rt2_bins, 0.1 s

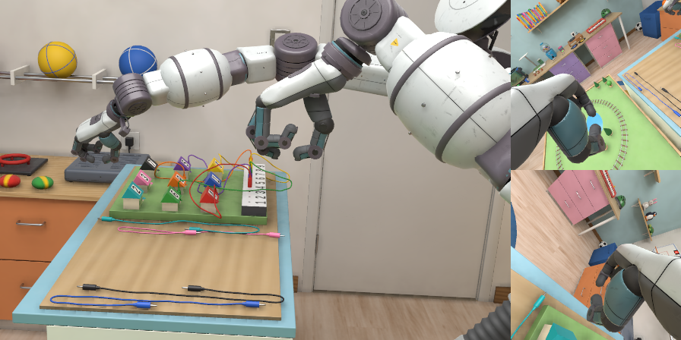R 1051 -242 174, 0 -47 -88, 100 0 0, 8, tips 24 39 134, 26 79 136, 9 55 93. L 519 451 405, 0 0 -100, -100 1 0, 8, tips 24 -39 133, 26 -79 135, 9 -54 93. Base. Camera 483 1469 688, 8 -96 -28, -99 -10 5

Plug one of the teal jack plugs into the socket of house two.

0 128 128 128 128 128 128 238 128 128 128 128 128 128 128 128 128 128 128 128 128 128 128 239 128 128 128 128 128 128 128 128 128 133 118 128
